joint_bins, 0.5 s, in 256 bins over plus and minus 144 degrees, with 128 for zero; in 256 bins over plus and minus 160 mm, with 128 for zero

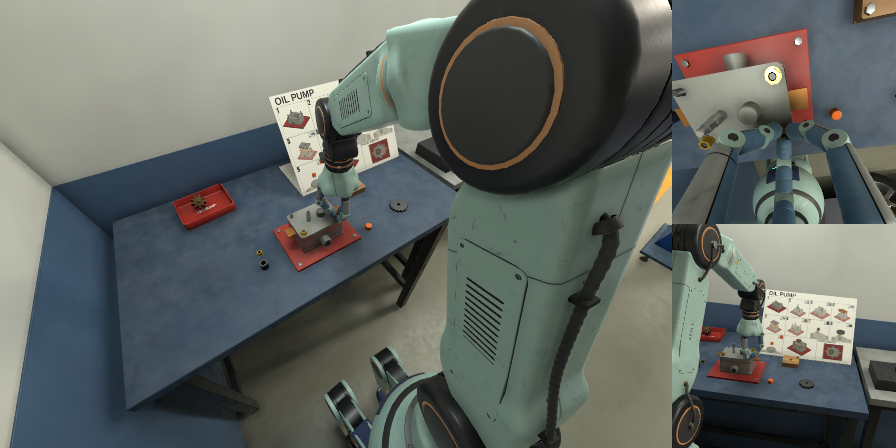R joints 11 5 107 3 57 117, 409 -72 93, 0 1 -100, -64 -77 -1, 7, tips 0 -11 146, 10 6 145, -10 6 145. Torso joints 157. Camera 47 168 554, 55 -36 -76, -55 -84 0

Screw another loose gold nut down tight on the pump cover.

128 128 128 128 128 157 6 128 125 130 133 131 133 123 131 133 128
